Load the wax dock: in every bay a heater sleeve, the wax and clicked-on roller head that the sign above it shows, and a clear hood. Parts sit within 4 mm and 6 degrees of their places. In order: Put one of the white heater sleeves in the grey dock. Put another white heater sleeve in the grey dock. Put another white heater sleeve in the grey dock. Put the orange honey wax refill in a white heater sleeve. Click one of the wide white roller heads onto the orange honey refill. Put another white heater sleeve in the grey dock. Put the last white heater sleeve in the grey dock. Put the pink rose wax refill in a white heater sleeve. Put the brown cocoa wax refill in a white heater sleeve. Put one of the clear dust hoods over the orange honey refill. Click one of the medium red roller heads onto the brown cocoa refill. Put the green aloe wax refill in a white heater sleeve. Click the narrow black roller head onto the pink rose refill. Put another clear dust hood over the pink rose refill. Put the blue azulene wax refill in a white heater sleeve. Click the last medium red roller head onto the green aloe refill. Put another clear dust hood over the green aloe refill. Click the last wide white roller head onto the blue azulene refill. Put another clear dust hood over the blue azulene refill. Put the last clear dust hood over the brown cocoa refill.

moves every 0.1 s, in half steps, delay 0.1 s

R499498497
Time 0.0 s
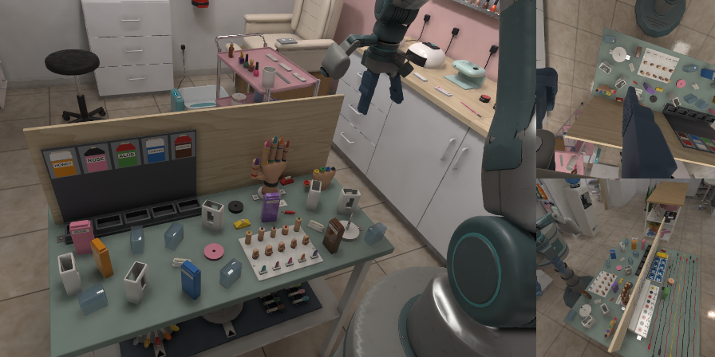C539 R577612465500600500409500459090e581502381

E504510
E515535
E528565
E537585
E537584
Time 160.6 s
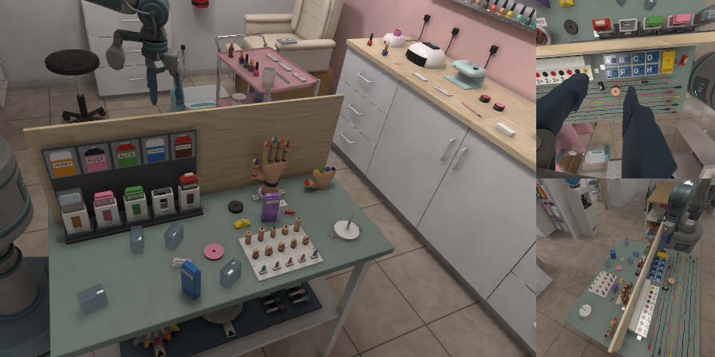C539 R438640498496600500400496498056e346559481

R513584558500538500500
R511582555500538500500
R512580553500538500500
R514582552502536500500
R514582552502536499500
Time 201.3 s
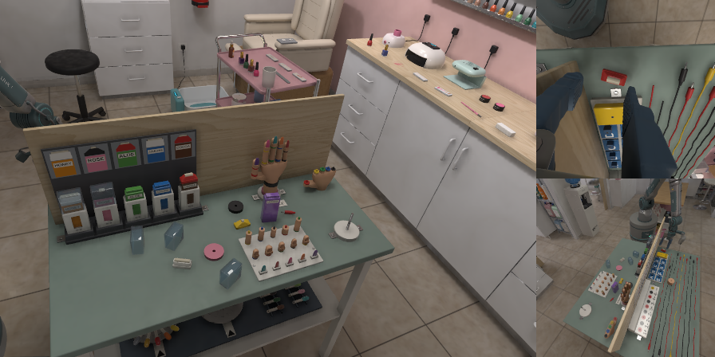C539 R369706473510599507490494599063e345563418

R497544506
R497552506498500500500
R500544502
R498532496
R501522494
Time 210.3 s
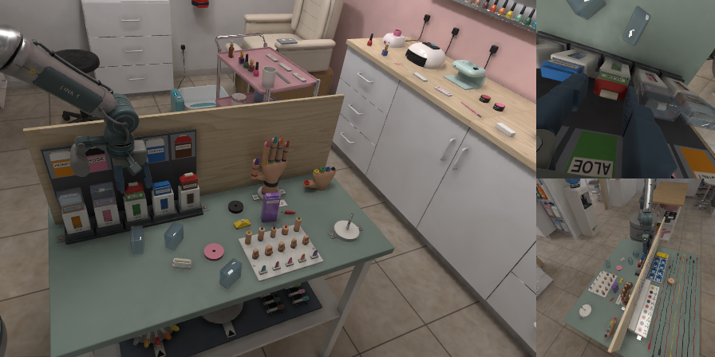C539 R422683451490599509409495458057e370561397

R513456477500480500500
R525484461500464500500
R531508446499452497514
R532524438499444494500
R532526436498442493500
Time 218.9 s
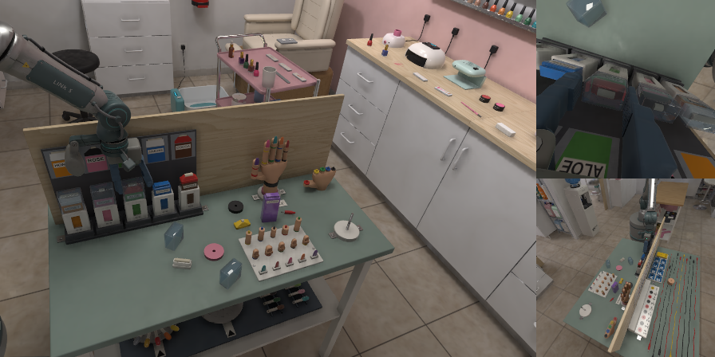C539 R421684451498600503409500459064e367559398

R508436486500502500500
R526460472500508500500
R548496456500516500500
R564528442499522502500
R571546437500524504500
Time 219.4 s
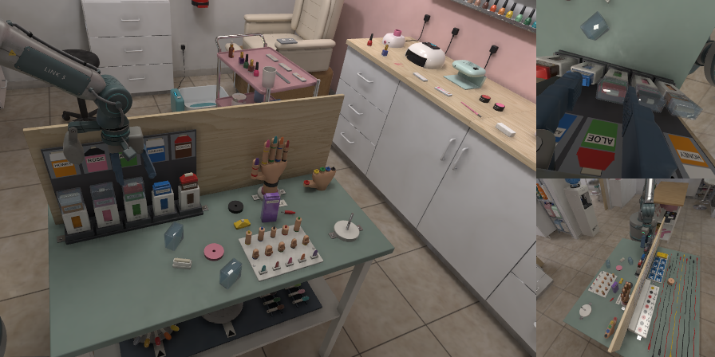C539 R426673445499600504407500464064e365556392

R572552438501524504500
R572556439499524504500
R570560441500526502500
R568564442502526502500
R567562443502524502500
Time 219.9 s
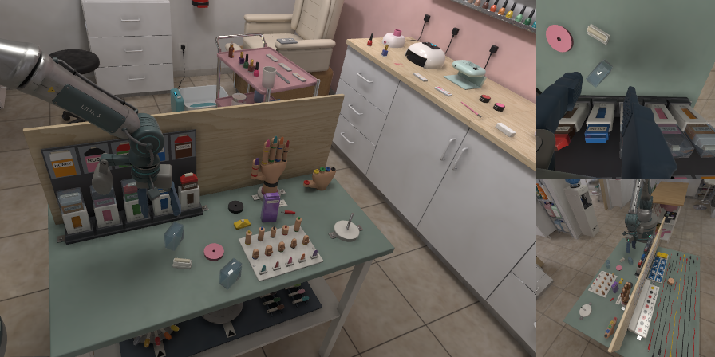C539 R445688429495600504401495486064e382565390

R565562446500522500500
R550558457498518498500
R526552474500510498500
R508536490500504498500
R500516496
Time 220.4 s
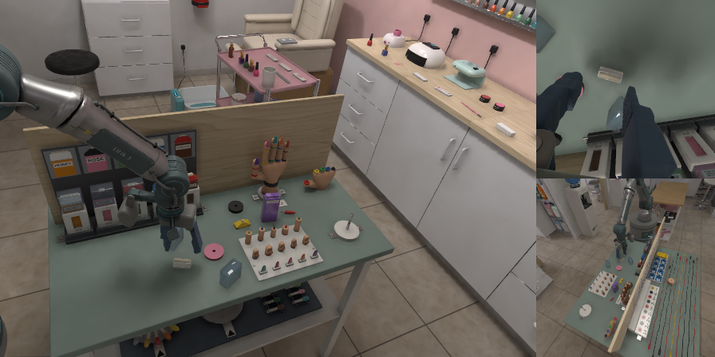C539 R460704417494600506400494503064e397576387

hold
R498496500
hold
R498508500
R498528496500498500500
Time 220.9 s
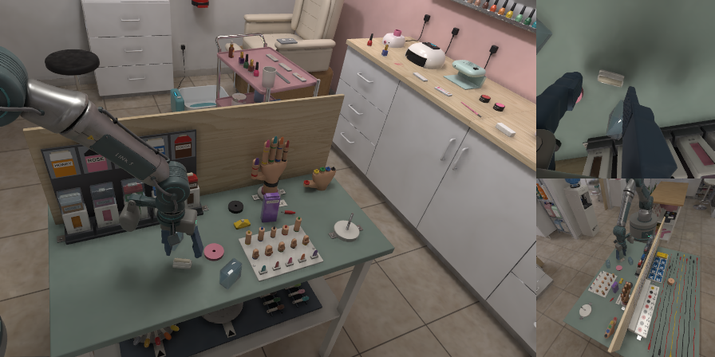C539 R460707417495600506400494503064e398578388

R498542496
R498544498
R498536500
R500528500
R502518500
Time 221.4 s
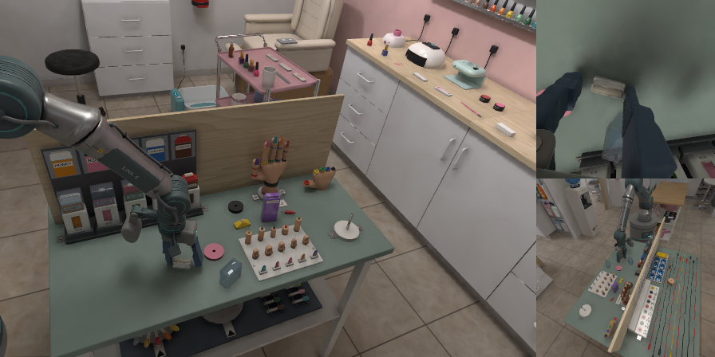C539 R460717417494600506400494502064e402583389

R500512498
R500506498500500500475
R500502498
hold
R500500500
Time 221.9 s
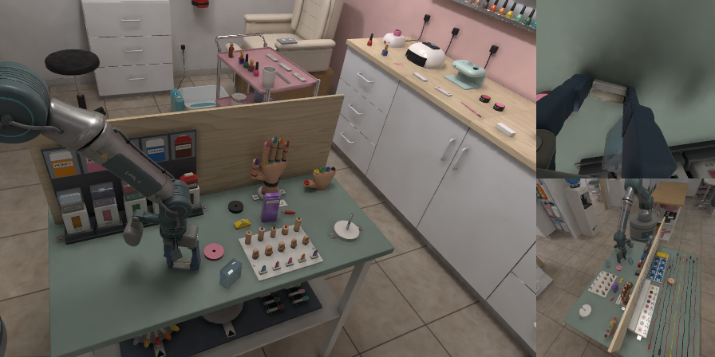C539 R461720416494600506400494503049e404586390

hold
hold
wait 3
R498474500
R494444502500498500500
R482418509500492500500
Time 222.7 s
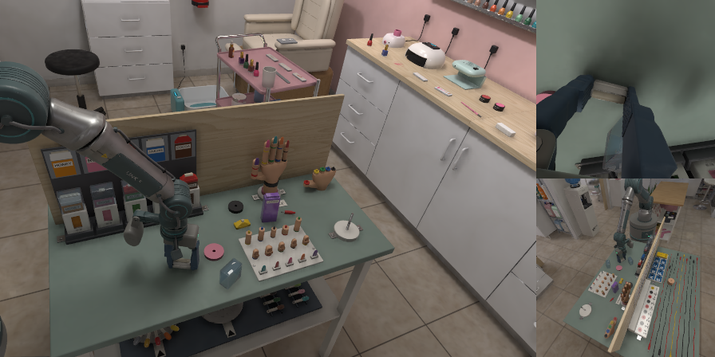C539 R461719417494600506400494503049e403585390

R469410521500486500500
R464414542500480500500
R463422559500478500500
R465432572500478500500
R464438577500478500500
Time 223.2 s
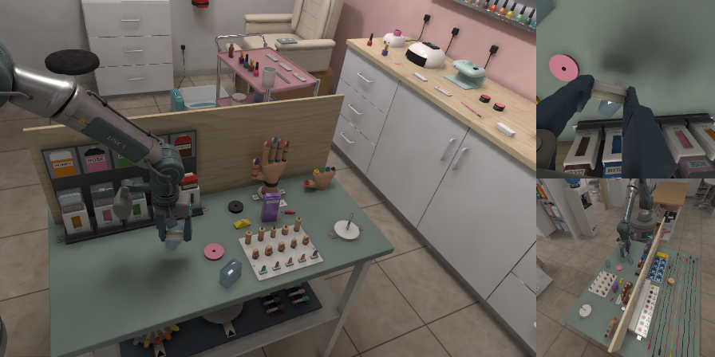C539 R455698425494600505401495489049e391573391

R464440580500478502500
R465440581502478500500
R465446582502478500500
R463452581502478501500
R466466573502482501500
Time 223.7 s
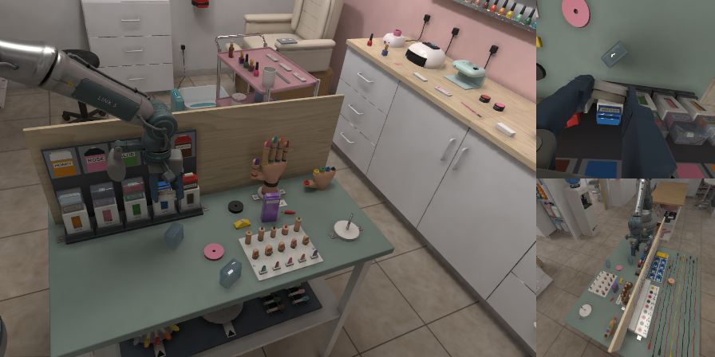C539 R446683446493600503405494470049e382569398

R468480559500486500500
R477504536500490500500
R488520519
R496518505502498501500
hold
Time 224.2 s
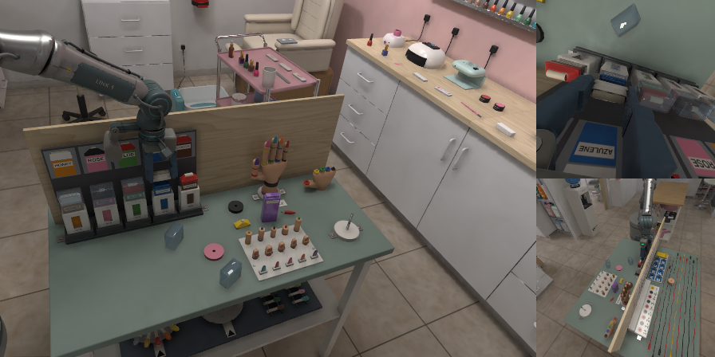C539 R440681459493600502409494459049e380570404

R496496498
hold
hold
R498498499
R499502497
R497512497500498500500
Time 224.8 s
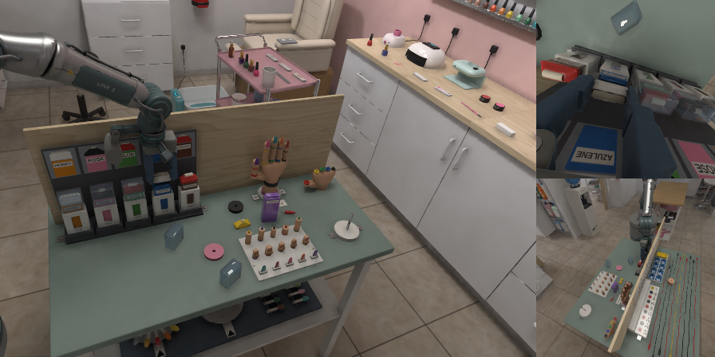C539 R440682459492600503409494458049e380570405

R497516497
R497516497
R499514497
R496518498
R496522498
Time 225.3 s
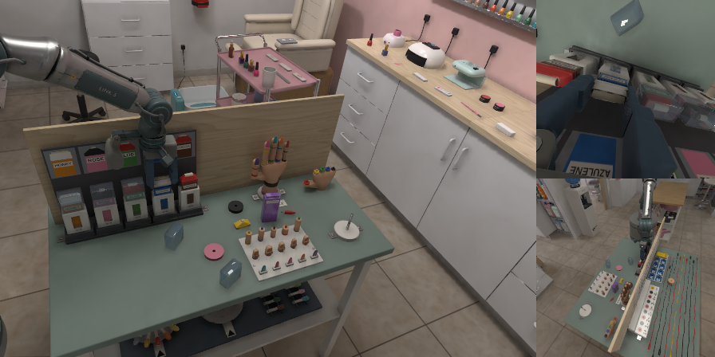C539 R440685459492600503410494458049e381572405

R498526499
R498524499
R498526499
hold
R498526499
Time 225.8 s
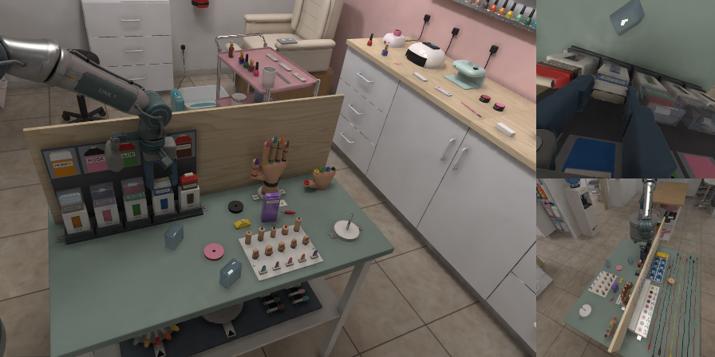C539 R439687459493600503410495458049e382573406

R498522499
R498512499
R498504499
R498494499
R496490498
hold
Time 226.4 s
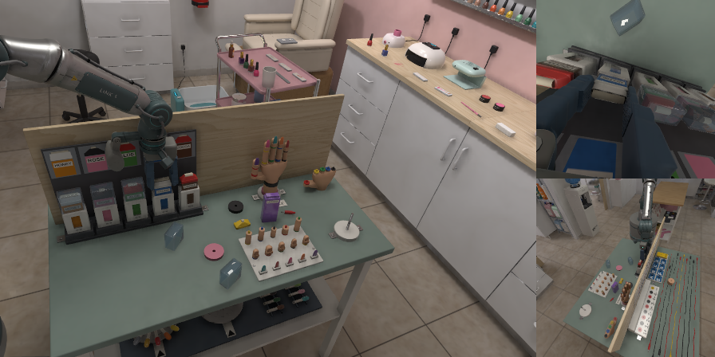C539 R440686459492600502410494458049e382572406

hold
R497494497
hold
hold
hold
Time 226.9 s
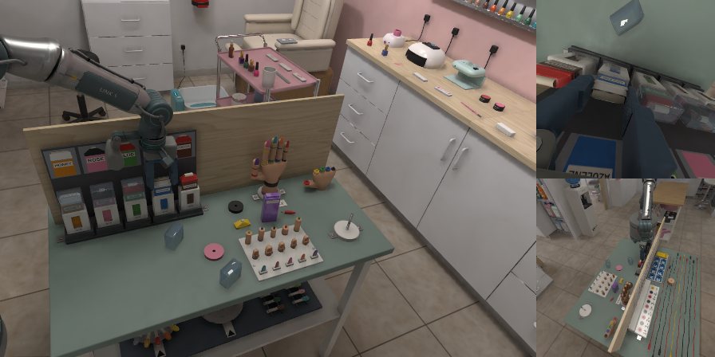C539 R440686459492600503410494458049e381572405

hold
R496496498
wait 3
R498500499
R498506499
hold
R496500498502500501510
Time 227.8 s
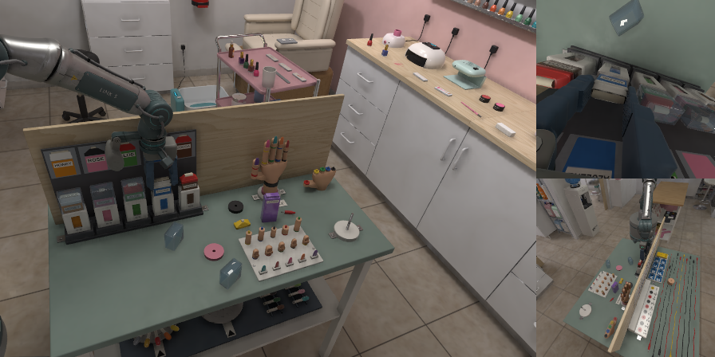C539 R440686459492600503410494458049e382572406

R496498498502500501508
hold
hold
R498494499
R496472498
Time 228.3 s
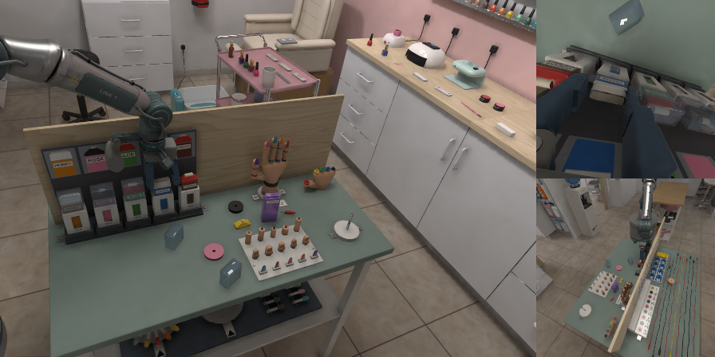C539 R439687459492600503410494458057e382572405

R498450495
R509442485500496500500
R525454470500492500500
R546480449500488500500
R562502433499484497500
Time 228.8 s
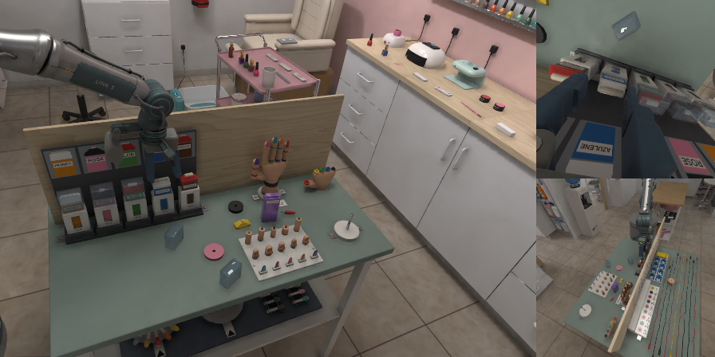C539 R442677456492600503411494455057e380569402

R571514425499482497500
R573516424500480496514
R572518425500480496500
R570520424501482496500
R571522426501482496500
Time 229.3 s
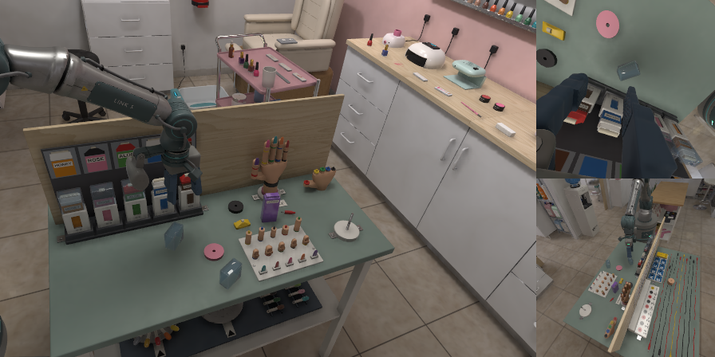C539 R461680437493600502419496441061e390573395

R570522426502482494500
R573520425502482494500
R572522425500482494500
R572524425498482496500
R569526427500482497500
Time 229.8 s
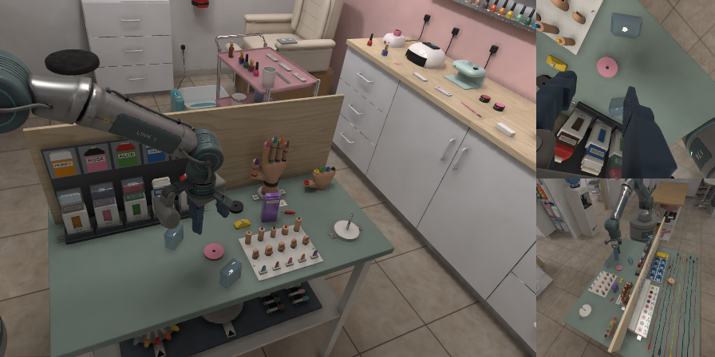C539 R480686417496600503430499428071e401581387

R565526429500482497500
R559530437500484497500
R539534459500490497500
R517534480
R504520495
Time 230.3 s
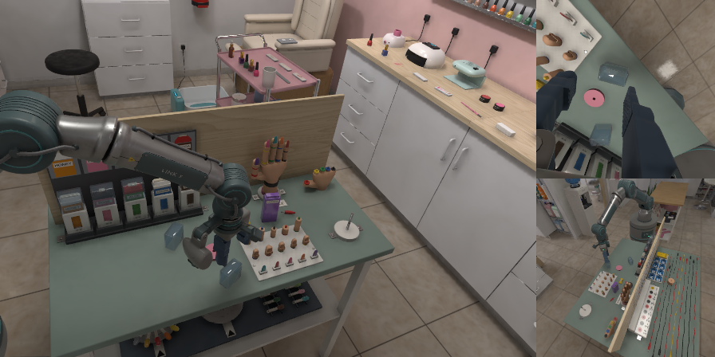C539 R496695401497600503441500419071e412593380

R499506498
hold
hold
R496518498
R495540496499498498500
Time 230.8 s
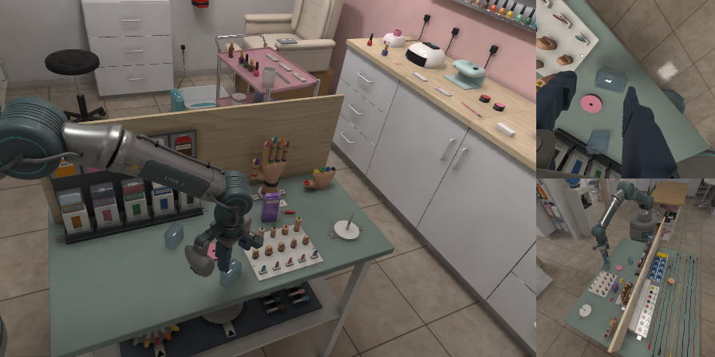C539 R497698400497600503441501419071e413595380

R495554496
R497548500
R497536500
R500520503500500500484
hold
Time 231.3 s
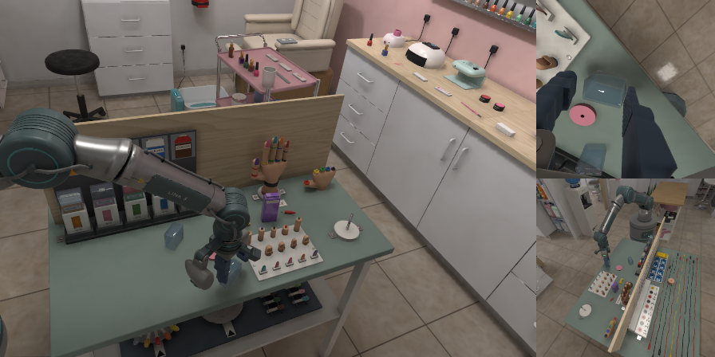C539 R497710400498600502442500419071e416600380

R500500503
hold
R498496501
hold
R497496500500500500496
hold
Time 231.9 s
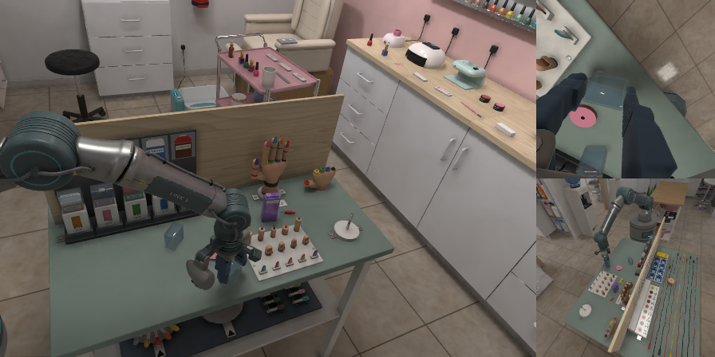C539 R497711400497600502442500419058e416602381

hold
R496468501
R492440506500502500500
R473424524500506500500
R452430542500512500500
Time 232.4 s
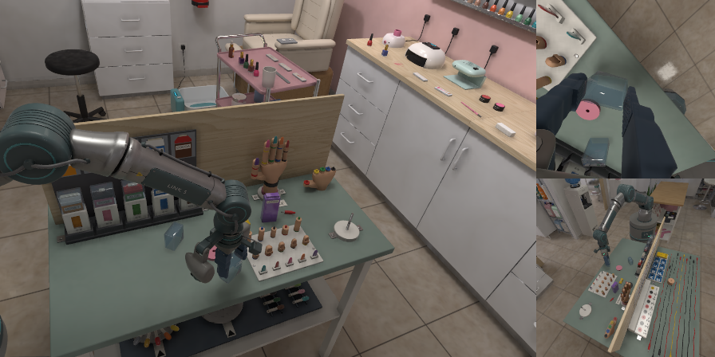C539 R496704401498600502441500419058e415598381

R436438558500516500500
R429444566500516500500
R427448569501516502500
R428446569501518501500
R426448567501518501500
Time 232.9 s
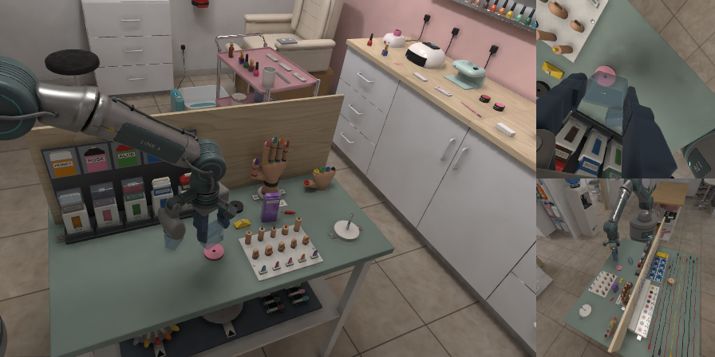C539 R480689418498600502430501428058e402582387

R425450570501518501500
R425452569501518501500
R427452569500518500500
R426452569500518500500
R426452572500518503500
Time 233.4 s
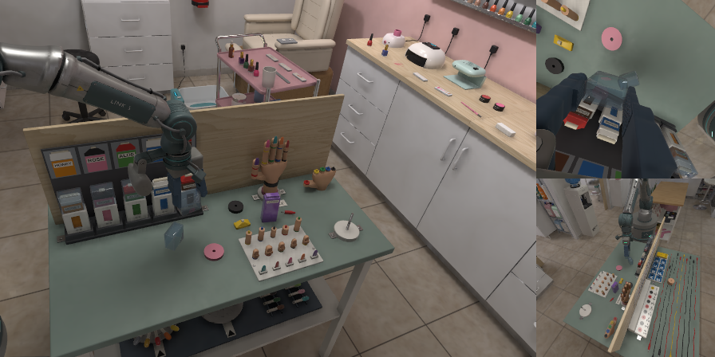C539 R461677436499600503419501441058e388570393

R425454572500518503500
R426456569502518501500
R431462564502516501500
R440470554502514501500
R460496538500510500500
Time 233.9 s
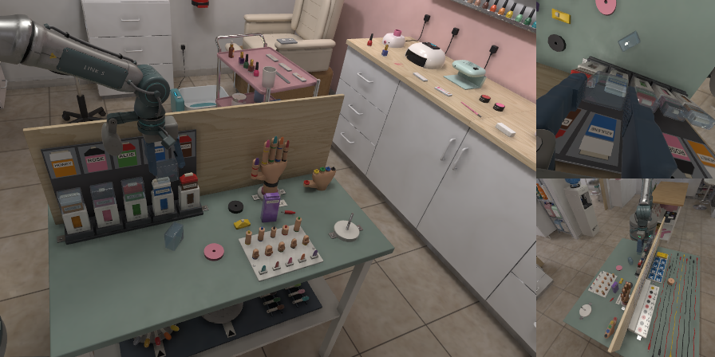C539 R443666454499600503411500455058e376564398

R476516522
R489518508
R496506500502500501500
hold
hold
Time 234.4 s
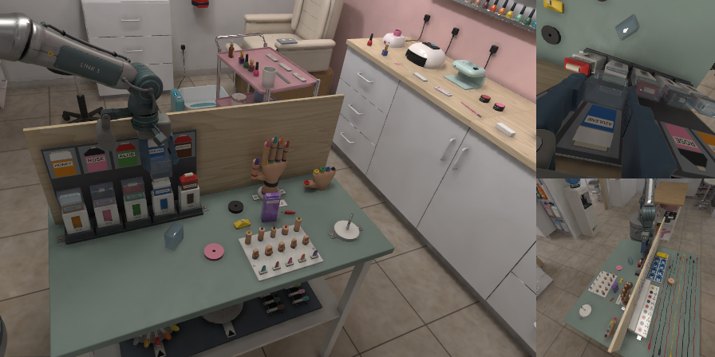C539 R439669458499600504409500458058e373564400

R496504498
R496514498498500499500
R496522498
R496524500
R496522498
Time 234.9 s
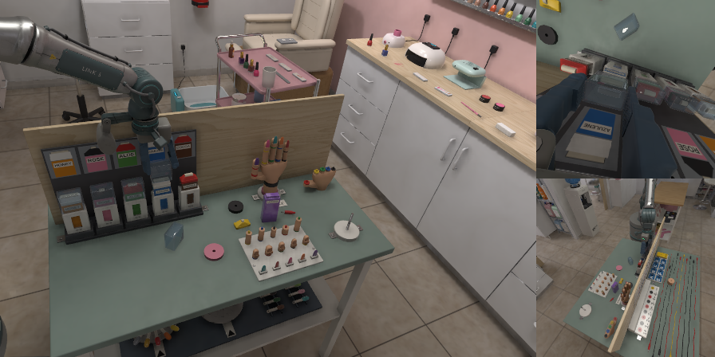C539 R439672458499600503409500458058e374565401

R496520498
hold
R498502499
hold
hold
R498512499
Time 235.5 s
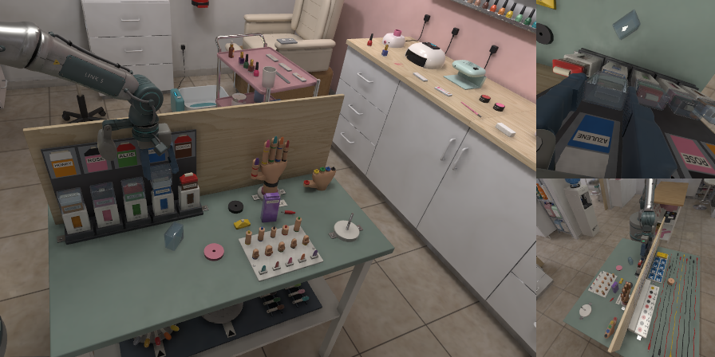C539 R439676458499600503409500458058e375566402

R498526499
R496532500
R496526500
R496520498
R498512499
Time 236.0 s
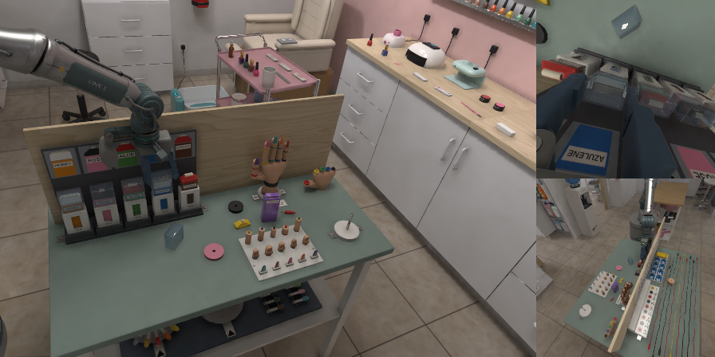C539 R439682459499600503409500458058e377568404

R498504499
hold
hold
R496498498500500500510
R496498498500500500506
hold
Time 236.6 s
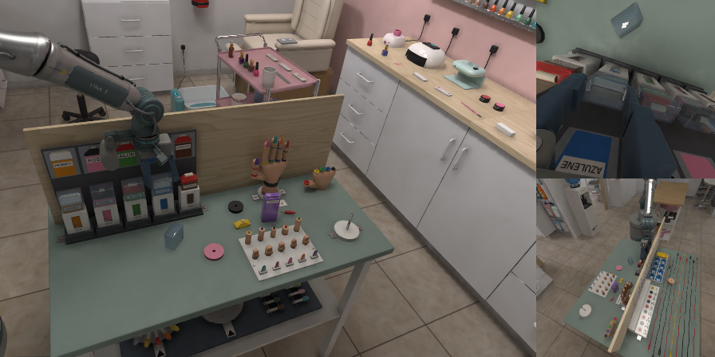C539 R439684458499600503409500458058e378569404

hold
hold
hold
R498482499
R496458498
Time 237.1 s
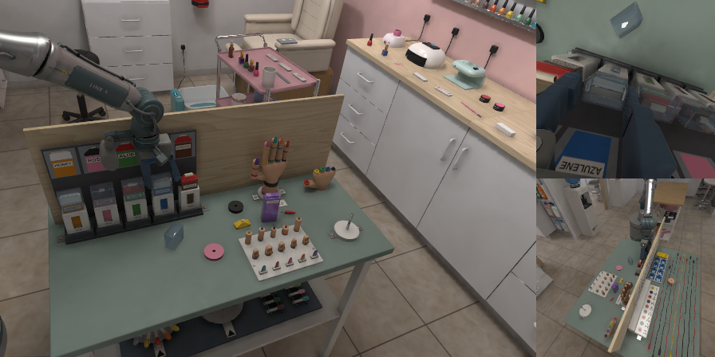C539 R439685458499600503409500458064e378569404

R496438494500498500500
R499436488500496500500
R508456479500488500500
R518488467500478500500
R526512455500472500500
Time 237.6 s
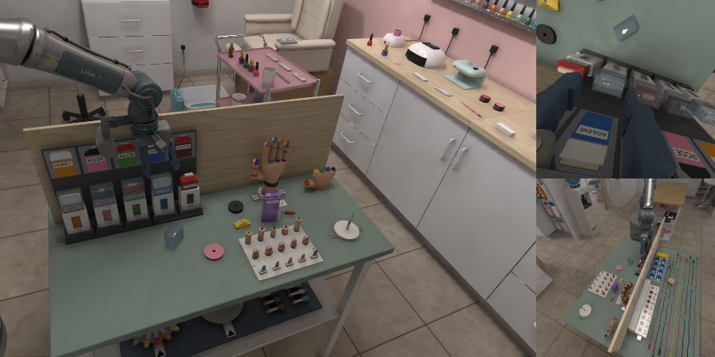C539 R439673456499600503411500454064e374564400

R529522445500468500500
R527526444500464500507
R526532445500462500500
R524534450501464498500
R522534455501464499500
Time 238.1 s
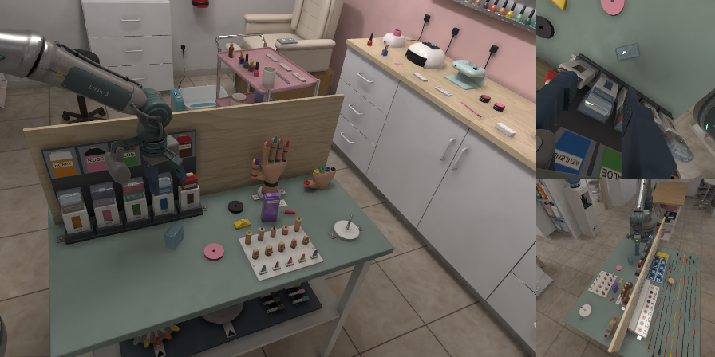C539 R447679443497600503429500430071e380566396

R519534459499464499500
R519538460499464498500
R520540462499464498500
R520538463500466500500
R513538471500474500500
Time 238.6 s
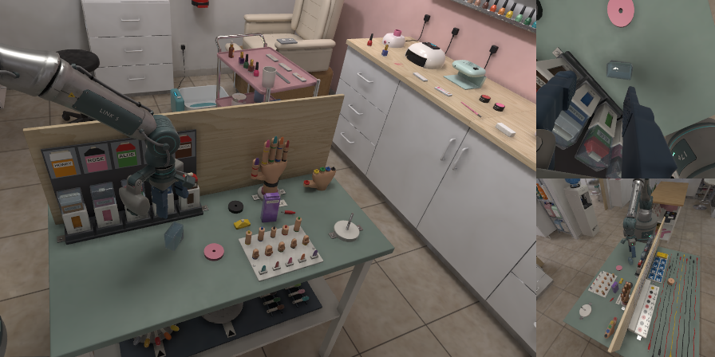C539 R453689432497600502455501410071e386569393

R506540482499486498500
R500532494499494498500
R499514498
hold
hold
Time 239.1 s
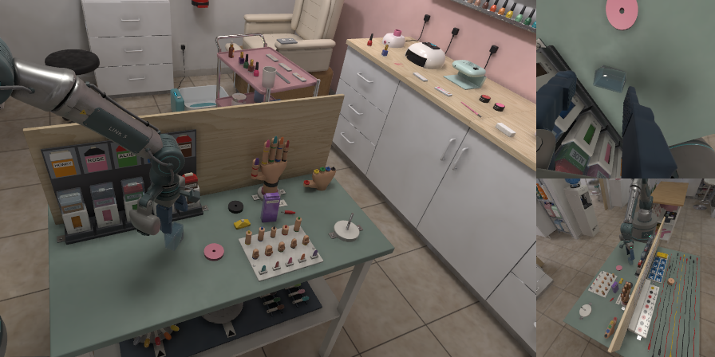C539 R456698428497600502468500405071e391573393

hold
R498520501
R498544501
R498556501
R498548501500498500500
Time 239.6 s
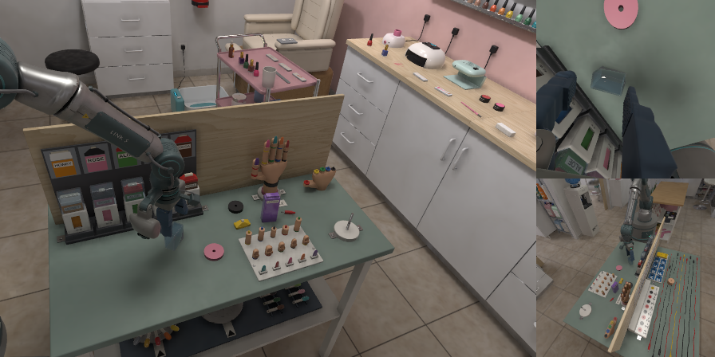C539 R456703428497600501468500405071e393576394

R496534501
R499520503500500500484
R499506504
hold
hold
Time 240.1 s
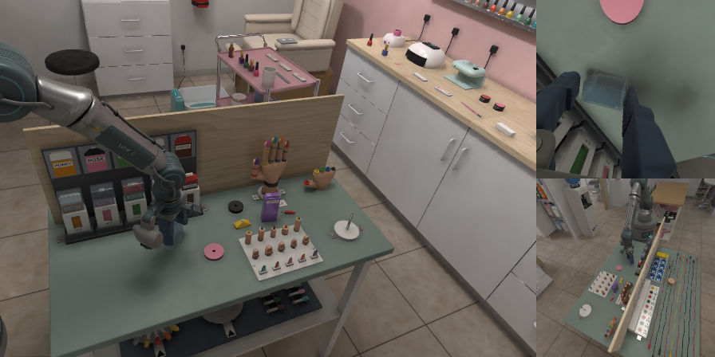C539 R456711429496600501468500405059e397581396

R498498501
R498498501499500498496
hold
hold
hold
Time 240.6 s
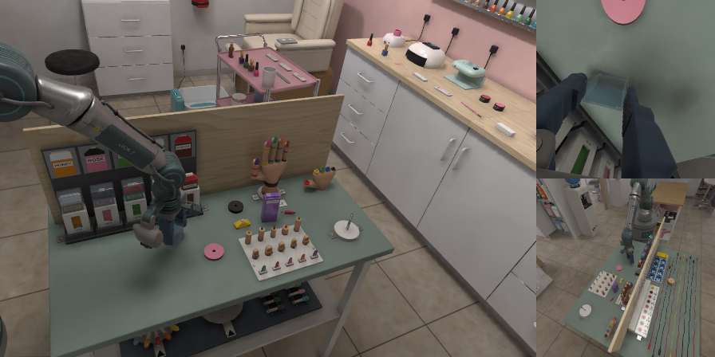C539 R456711429497600501468500405058e396581397

hold
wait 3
R498468501
R499438504500504500500
R503418520500516500500
R504420535500526500500
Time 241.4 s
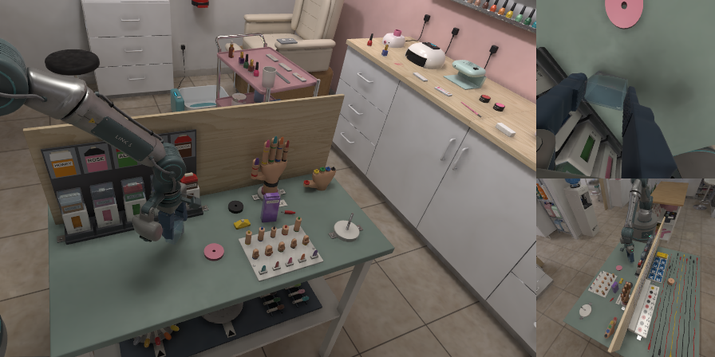C539 R456703430497600501466500406058e394578396

R506422547500534500500
R506424552500538500500
R507428555503538501500
R507432555503538501500
R505432554500538500500
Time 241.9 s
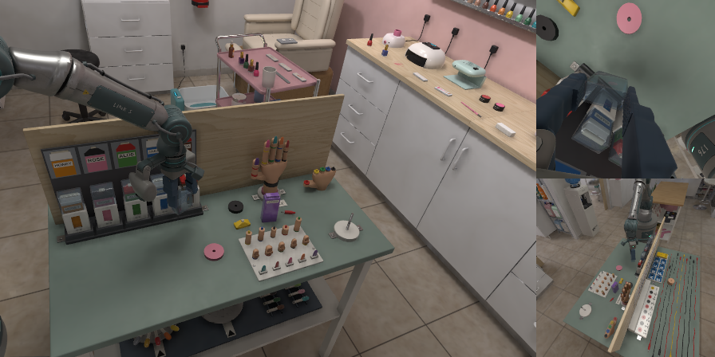C539 R458684443497600502438500422058e389573398

R504432554500538500500
R502436559501538499500
R497442564501538499500
R489450564500534500500
R483464558500528500500
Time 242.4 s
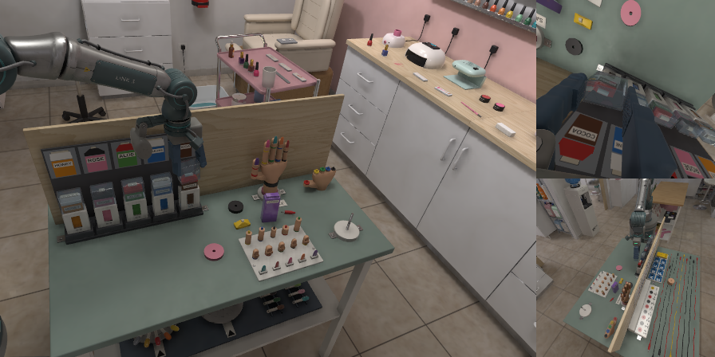C539 R459668459499600503415500448058e386574403

R486492540502518501500
R492516520502510501500
R495518506
hold
hold
